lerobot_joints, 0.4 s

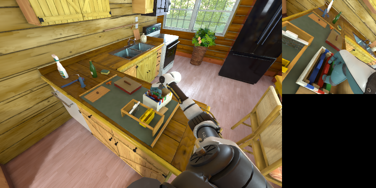R joints 23 49 80 58 -70 -18, 511 -521 959, 0 1 -100, 98 18 0, 29, tips 15 17 124, 15 77 125, 7 44 73, -10 40 65, -22 39 59. Torso joints 406. Base. Head -36 40. Camera 64 -56 1518, 61 -45 -65, -59 -81 0
{"j1.pos": 22.9, "j2.pos": 48.7, "j3.pos": 79.8, "j4.pos": 58.1, "j5.pos": -70.2, "j6.pos": -18.4, "grip.pos": 30, "thumb_x.pos": 14.9, "thumb_y.pos": 16.7, "thumb_z.pos": 124.2, "index_x.pos": 14.7, "index_y.pos": 76.9, "index_z.pos": 125.5, "middle_x.pos": 6.7, "middle_y.pos": 43.6, "middle_z.pos": 73.3, "ring_x.pos": -9.9, "ring_y.pos": 40.3, "ring_z.pos": 64.9, "little_x.pos": -21.7, "little_y.pos": 39.3, "little_z.pos": 58.7, "t1.pos": 406.1, "forward.pos": 0.0, "left.pos": 0.0, "turn_left.pos": 0.0, "pan.pos": -36.2, "tilt.pos": 40.1}

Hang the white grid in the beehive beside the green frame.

{"j1.pos": 21.1, "j2.pos": 49.8, "j3.pos": 86.9, "j4.pos": 54.2, "j5.pos": -71.6, "j6.pos": -7.5, "grip.pos": 30, "thumb_x.pos": 15.1, "thumb_y.pos": 16.8, "thumb_z.pos": 124.2, "index_x.pos": 14.7, "index_y.pos": 76.9, "index_z.pos": 125.4, "middle_x.pos": 5.7, "middle_y.pos": 43.6, "middle_z.pos": 74.4, "ring_x.pos": -9.9, "ring_y.pos": 40.3, "ring_z.pos": 65.8, "little_x.pos": -20.7, "little_y.pos": 39.3, "little_z.pos": 59.5, "t1.pos": 406.1, "forward.pos": 0.0, "left.pos": 0.0, "turn_left.pos": 0.0, "pan.pos": -36.1, "tilt.pos": 40.1}
